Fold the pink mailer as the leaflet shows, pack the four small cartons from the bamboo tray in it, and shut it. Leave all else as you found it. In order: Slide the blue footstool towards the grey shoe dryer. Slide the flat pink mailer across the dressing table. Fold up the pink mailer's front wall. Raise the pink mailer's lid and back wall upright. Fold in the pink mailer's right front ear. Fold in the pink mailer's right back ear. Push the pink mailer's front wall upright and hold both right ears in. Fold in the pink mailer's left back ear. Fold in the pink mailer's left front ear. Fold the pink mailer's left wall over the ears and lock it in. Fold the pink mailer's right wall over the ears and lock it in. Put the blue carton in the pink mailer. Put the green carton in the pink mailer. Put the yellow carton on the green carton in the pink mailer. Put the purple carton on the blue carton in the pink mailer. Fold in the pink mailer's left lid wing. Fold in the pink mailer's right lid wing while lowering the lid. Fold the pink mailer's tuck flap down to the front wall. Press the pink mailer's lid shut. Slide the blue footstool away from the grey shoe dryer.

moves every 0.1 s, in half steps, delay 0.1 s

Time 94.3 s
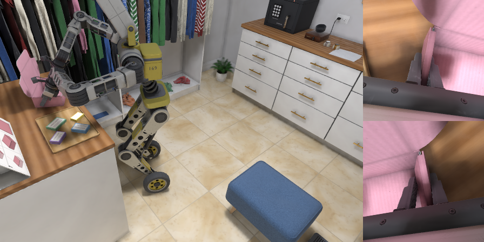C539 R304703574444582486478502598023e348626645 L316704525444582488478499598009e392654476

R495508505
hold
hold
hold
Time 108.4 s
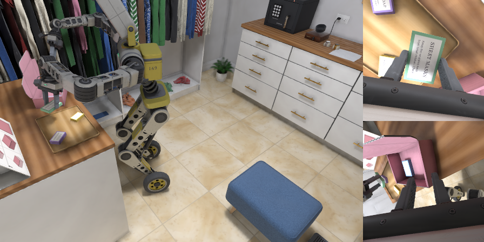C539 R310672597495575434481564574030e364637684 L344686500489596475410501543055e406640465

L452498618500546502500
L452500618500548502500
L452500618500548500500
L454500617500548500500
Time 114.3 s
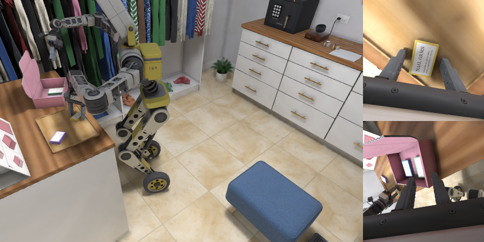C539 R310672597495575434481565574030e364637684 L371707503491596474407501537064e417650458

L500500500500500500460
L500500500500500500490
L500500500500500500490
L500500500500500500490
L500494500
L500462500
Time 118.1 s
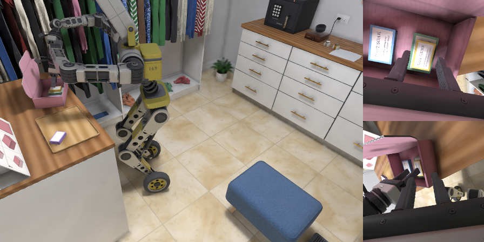C539 R310672597495575434481565574030e364637684 L320690563473596493476501597048e376641506

L542468402507464495500
L548488384507460495500
L553500379507458493500
L555504377508456490500
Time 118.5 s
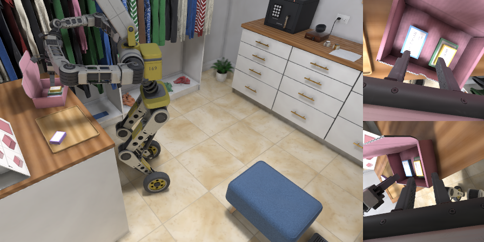C539 R310672597495575434481565574030e364637684 L328684545478597491455498589048e382640492

L555502377509454492500e570506411
L555502377509454492500e577502417
L555502377509456492500
L553502377508456490500
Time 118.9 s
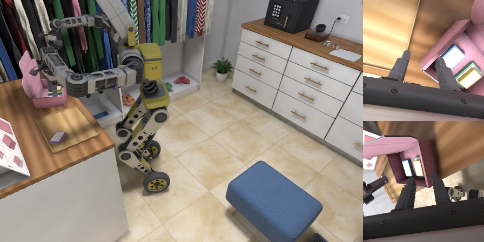C539 R310672597495575434481565574030e364637684 L341684515487599492425495567048e401641468

L553502377506456491500
L553502379507456493500
L553502379507456493500
L553502379507456493500
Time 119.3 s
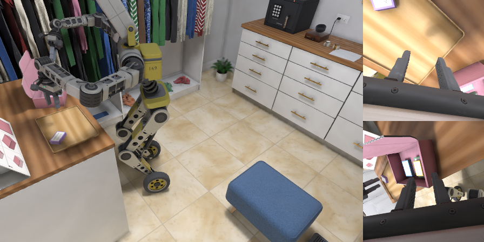C539 R310672597495575434481565574030e364637684 L352685489495600495408497539048e419644457

L550502390507460493500
L541500410507468493500
L525500442503478495500
L511500473
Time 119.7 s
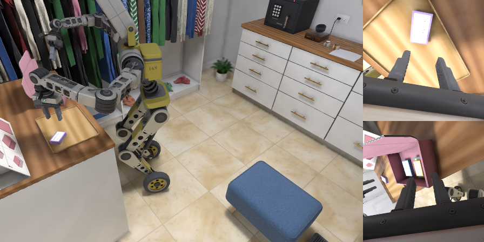C539 R310672597495575434481565574030e364637684 L361685469500600500401500515048e429646454

hold
hold
L498500500500500500500
hold
hold
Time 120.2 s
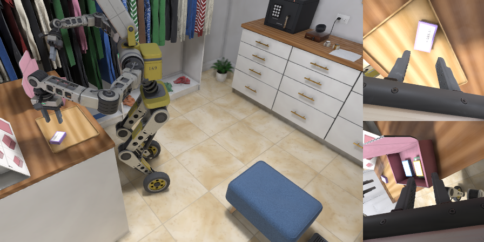C539 R310672597495575434481565574030e364637684 L362685466501600500401501510048e431646454

L500530492484500501521
L499560484468498504500
L501572484464498503500e502508500
L501564485470500502500
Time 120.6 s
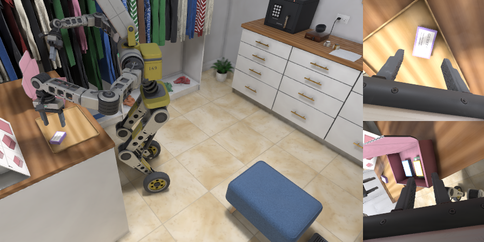C539 R310672597495575434481565574030e364637684 L362691464500599489400501509069e431648453

L500552490480500502500
L499542496490500502500
L500534498
L500528500
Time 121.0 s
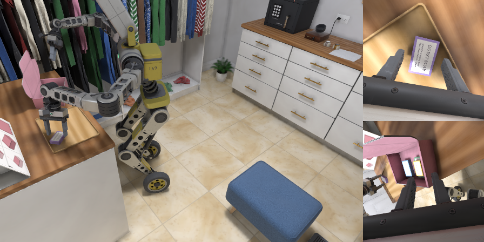C539 R310672597495575434481565574030e364637684 L362703462498596473400501509069e431650453

L500518500
hold
hold
hold
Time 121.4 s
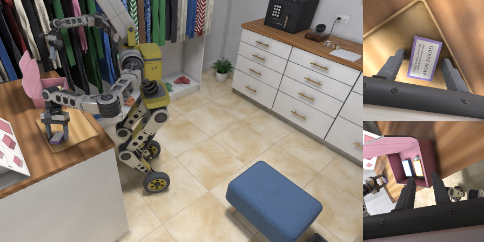C539 R310672597495575434481565574030e364637684 L362707462498596473400501509069e431651453

L500500500500500500460
L500498500500500500460
L500498500500500500460
L500500500500500500490
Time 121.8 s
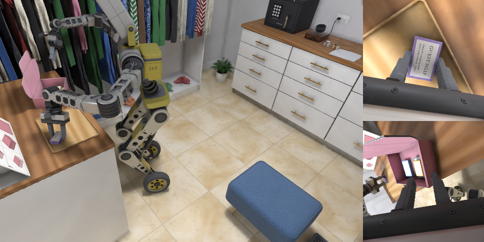C539 R310672597495575434481565574030e364637684 L362707462498596473400501509044e431651453

L500500500500500500490
L500500500500500500490
L500480500
L500446500
L497420507500502500500
L493414516500506500500
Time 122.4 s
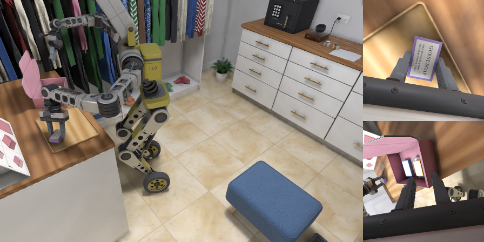C539 R310672597495575434481565574030e364637684 L362699462498596473400500509044e431648453

L481426538500518500500
L465450572500532498500
L452474597498544498500
L446490609500550500500e434482525
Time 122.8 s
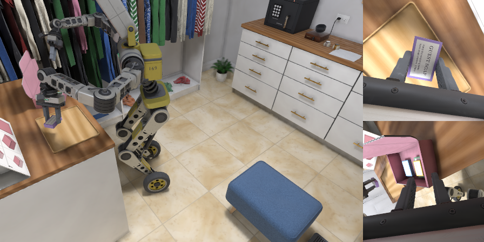C539 R310672597495575434481564574030e364637684 L357686473494596473404501526044e422645456

L445498613502552502500
L445500615500552500500
L445502615500552500500
L445500615500552500500
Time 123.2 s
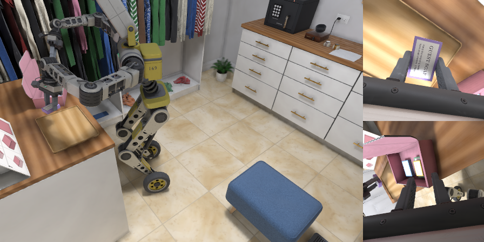C539 R310672597495575434481564574030e364637684 L346685494485596477418501557044e410642462

L445500615502550502500
L445500615502550502500
L447500613500552502500
L447500614500552502500e441492571
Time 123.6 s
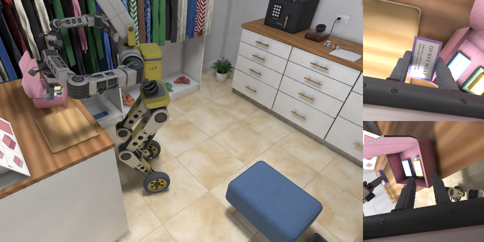C539 R310672597495575434481564574030e364637684 L333685522477596485449501586044e391642478

L456516596500544500500
L468542565500530500500
L482562534500516502500
L494568511
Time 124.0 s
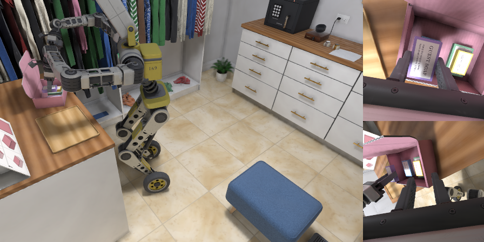C539 R310672597495575434481565574030e364637684 L326689539474596492474501596044e384643487

L500558502
L500542498
L500522500
L500510500
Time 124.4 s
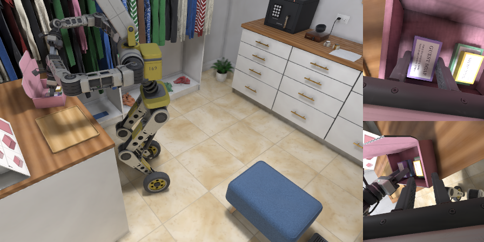C539 R310672597495575434481565574030e364637684 L325702541473596493476501597044e383649488

hold
hold
R495494493500486510505 L502500500500500500510
R487486484500470520500 L500496500500500500509
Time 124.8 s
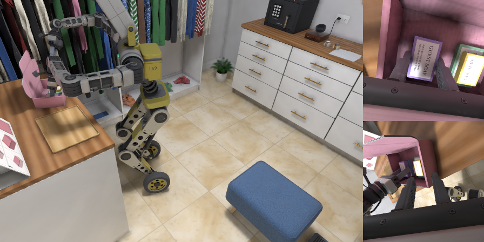C539 R310672597495575434480564574030e364637684 L325703541473596493476501597046e383650488

R481480475498456529500 L500478498
R478476472497448535500 L500454500
R476474472497444537500 L500430500
R476472470497444537500 L501416496500504502500
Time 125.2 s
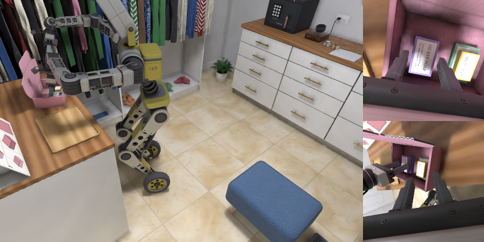C539 R305666591502573432438554557035e358637675 L325694541473596493476501597053e383645488

R476474470498442539500 L504416471503520514500
R474474471498442539500 L509424443506536529500
R476474470498444539500 L515440420510552541500
R476474470498444539500e475488436 L519456409512560549500
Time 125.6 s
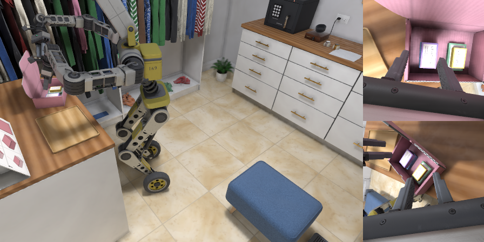C539 R300661585509573433411536527035e352637666 L326679533459591502495495600053e390641479

R476476472498444539500e476484429 L520464408512562551500
R476478472497446537500e482486428 L516464415510562549500
R484498469498458529500 L490466431509558545500
R492518461498470521500 L460468445509552543500
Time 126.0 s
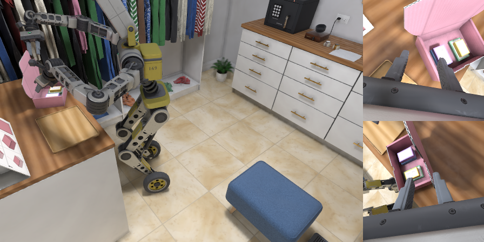C539 R295656579515576436401510488035e347634652 L330671514437570534542494591053e419649457

R497536456499480515500 L434470456506550542500
R505546454 L416470460506550542500e449554522
R510552457 L412472467508548539500e420554538
R509548464500500500500 L424480474507542533500e418540547
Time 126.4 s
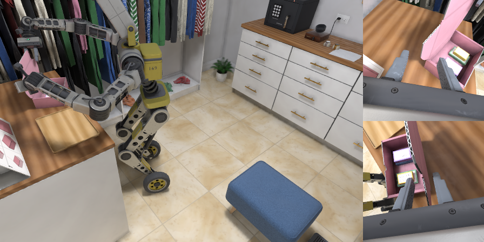C539 R296665570516577438403501476035e345637644 L315664505437548561572506569053e419658457

R507534472 L446484484504530528500e433516540
R504516487 L474492493501514514500
R502504498
L500498500500500500500
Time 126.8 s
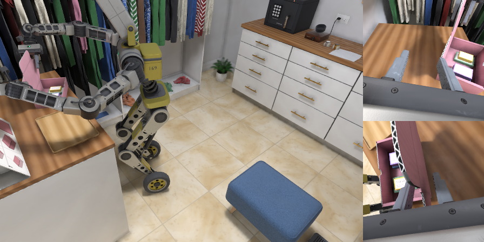C539 R297671565516577438403501476035e344640643 L305661502443536573582516556053e406663465

hold
hold
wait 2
R500498502
hold
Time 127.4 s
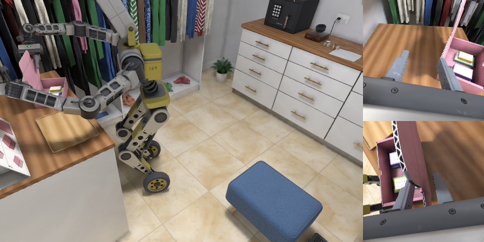C539 R297671565516577438403501476035e344640643 L305661502443536574582516556053e406663465

hold
hold
R500500500500500500465 L480506500500500500497
L460512502
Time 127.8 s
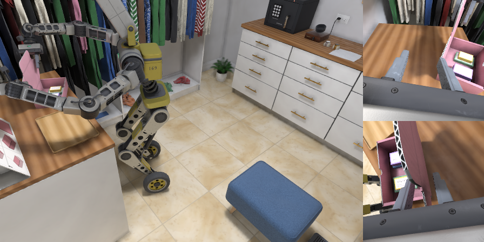C539 R297670565516577438403501476035e344640643 L305661502443536573582516556053e406663465

R500500500 L455516511
R504500501500498502500 L467516517500498500500
R511502502498498511500 L484514524
R517502505496500519500 L500512531
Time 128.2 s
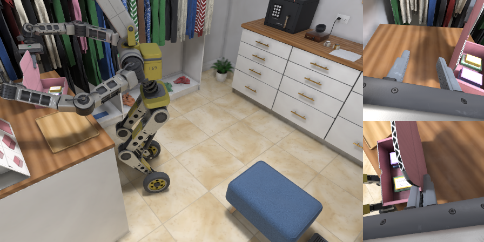C539 R298670565516577438403500476003e344640644 L297664504442536573581516556050e398662471

R519502504494500522500 L507512535
R517504505494500522500 L511512535
R511502502496498513500 L525510526
R504502501 L540508517500502500500
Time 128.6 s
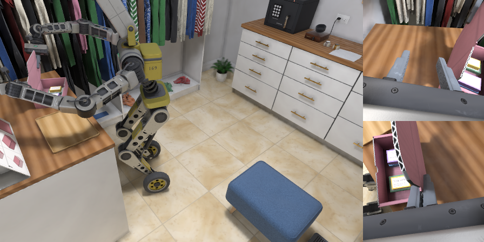C539 R301670566503576435404483476002e347640655 L299667512442536573581516556050e400665470

L547510513498508500500
L549508519498516500500
L543508530496526499500
L533508540493534497500
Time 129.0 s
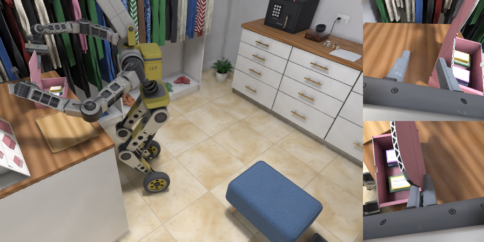C539 R302670566504575434405483474003e347641655 L310669516450538578587517547049e406667466

R496502501500504500500 L518506549493536497500
L507506558496536499500
L496502562500524500500
L489500559502510502500
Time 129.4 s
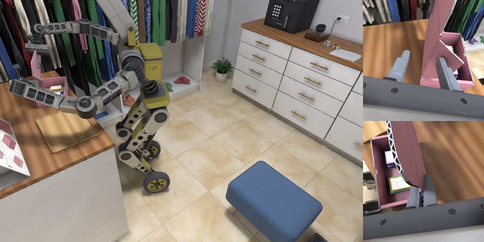C539 R302671567504575435405483474003e347641656 L312669524469541586595518526050e400666470

L490496553504502501500
L492496542506500501500
L493496528
L496498519504500501500
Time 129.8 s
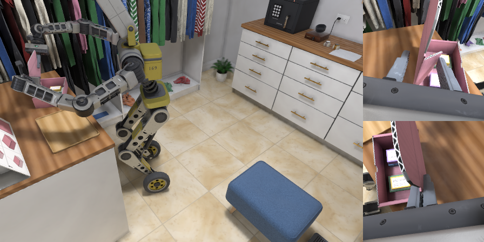C539 R301670567503576435404483476002e347640656 L311669534471538588595517524050e396667474

L496498511502500502500
hold
hold
hold
L500500498500500500460
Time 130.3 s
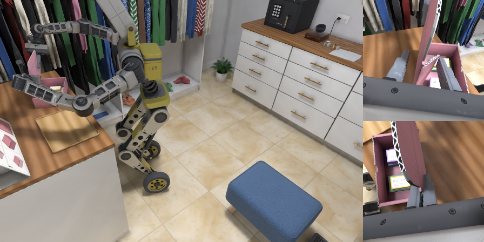C539 R301670567503576435404483476002e347640656 L310669536471537588595517524051e395668475

L499500496500500500460
L500500498500498500460
L500500498500498500480
hold
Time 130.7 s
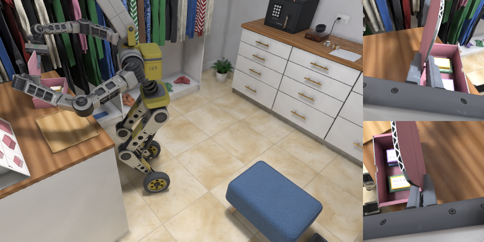C539 R302670566503575434405483475003e347640656 L311668536471537588595518524009e395668475

L498502500
hold
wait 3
R500502500500500500517
hold
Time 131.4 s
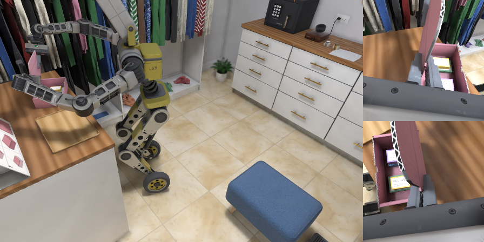C539 R302671566503576435405483475018e347640656 L311668536471537588595517524008e395668475

R500498500
hold
R499482515
R498454539
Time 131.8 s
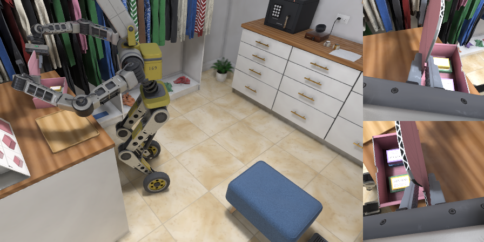C539 R302670567503575434405483475019e347640656 L310668536471537588595517524008e395668475

R495434558500502500500
R492432565500504498500
R483452558500510492500
R471484549503520485500
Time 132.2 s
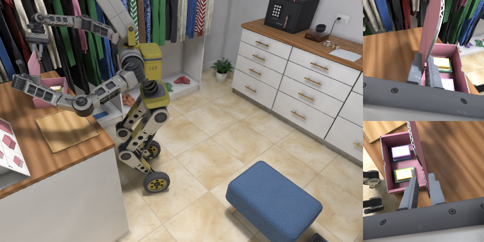C539 R300656580502575434403485479019e350636662 L310668536471537588595518524008e395668475

R463508538504528479500
R460516534504530479500
R469514527503524483500
R484508513
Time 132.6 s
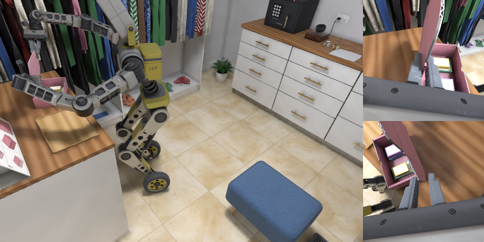C539 R292659588500577436400499499019e350636661 L310668536471537588595517524008e395668475

hold
hold
hold
R495516487500500500480 L498506500
R493530475e493504485 L498510500
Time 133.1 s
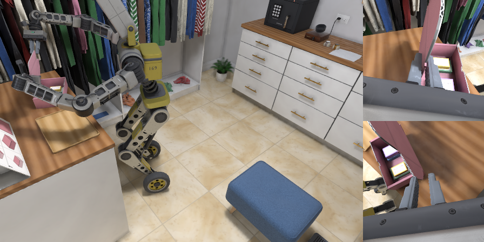C539 R292659588500577436400500500019e350636661 L310668536471537588595517524008e395668475

R492538469500498500500
R494534471
R508530480
R525520491
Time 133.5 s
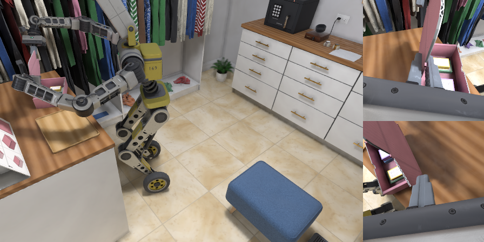C539 R291667582501577436400500499000e348638658 L310668536471536588595518524008e395668475

R538512505500496500500
R541510510500492500500
R540508506500486500500 L500510500498500500500
R541508500500482498500 L500510500498498502500
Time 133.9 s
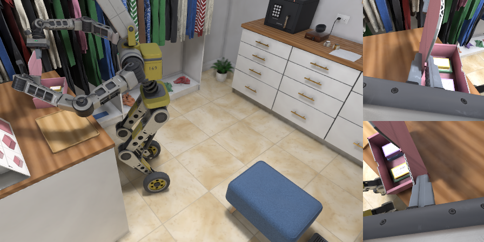C539 R297669582502577436400499496000e350639663 L311668536471536589595518524008e395668475

R543512489500480498500 L502512500497496505500
R545514481502480498500 L504512501496496511500
R540514476502480498500 L506514501494496513500
R534514475502480498500 L509514502493496518500
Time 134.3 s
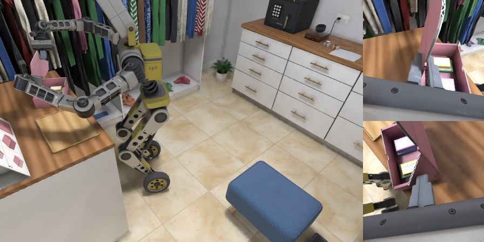C539 R307671580511576437402500482000e351641665 L313669537469536588594525523008e398670473

R529518484500486500500 L517516505491496528500
R527524495 L526518507489496539500
R525528503 L532524508486498544500
R524532506 L533526510487498545500
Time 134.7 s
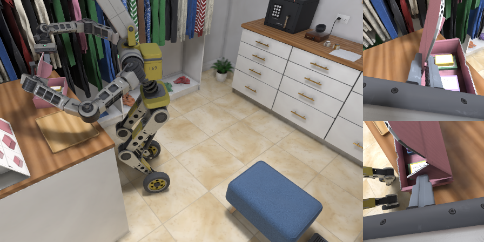C539 R312674578516577438403500475000e351643665 L316671538462533586587543522008e403673470

R521532504 L528528509488500541500
R517528503e507502513 L524526506491500535500
R511520502e504502507 L515520505494500524500
R504510501e503500505 L509512502496500513500
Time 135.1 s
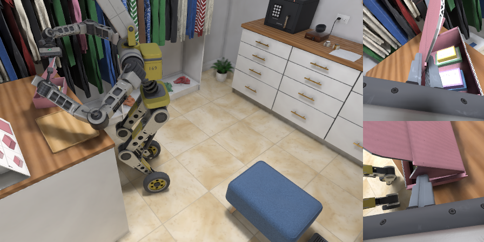C539 R317681579516577438403500475000e353645669 L323675539451527583570569518008e413680466

Re500500500
L500504500500500502500e502496498
Le502494498
L500504500500500500500
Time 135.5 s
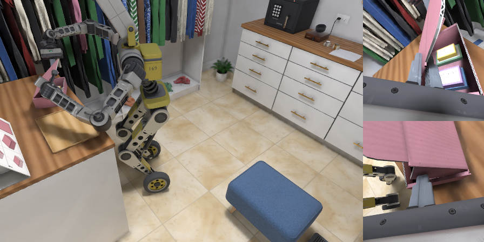C539 R317682579516577438403500475000e353645670 L324677539450525583565574517008e415681466

R500496500
R493462516
R489424527500502502500
R496404511499514516500
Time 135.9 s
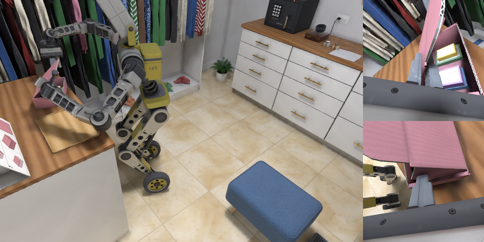C539 R317677581516577438403499475000e354642671 L324677539450525583565574517008e415680465

R510402480498524529500
R524420448498524529500
R529444423496518523500
R534470406498510513500
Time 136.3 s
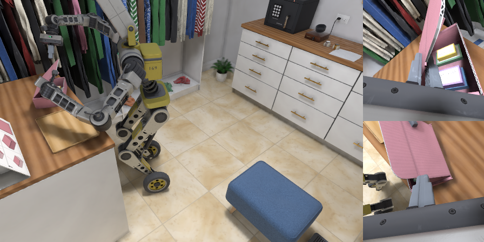C539 R319659577495577436402484488000e356635673 L324677539450525583565574517008e415681465

R537488397e476464431
R538498393e476466419
R539502396e480472418
R545518420e488482439
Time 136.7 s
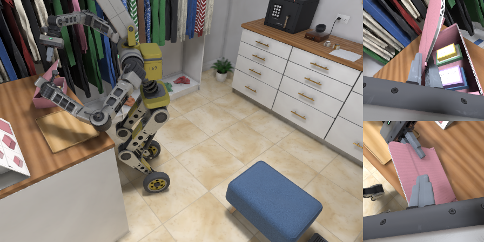C539 R327655556488576436403478492000e352627659 L324677539450525583565574517008e415681465

R549534449
R541538480
R530536498
R525542505 L500504500500500502500
